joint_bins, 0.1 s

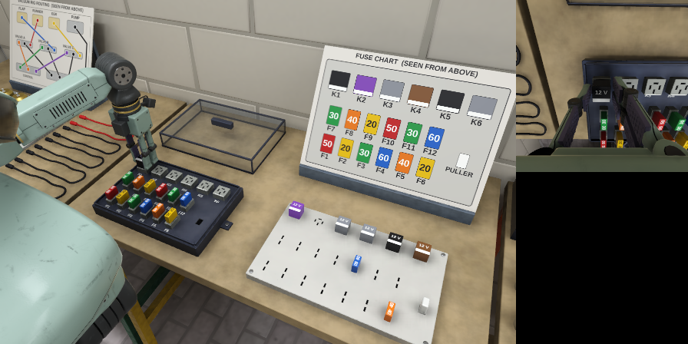R joints -87 104 77 104 73 99 -20, 621 259 55, 0 0 -100, 2 -100 0, 35. Torso joints 584. Base. Camera 80 -411 675, 65 39 -65, 47 -88 -5

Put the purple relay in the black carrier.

128 129 127 127 127 129 128 89 128 128 128 128
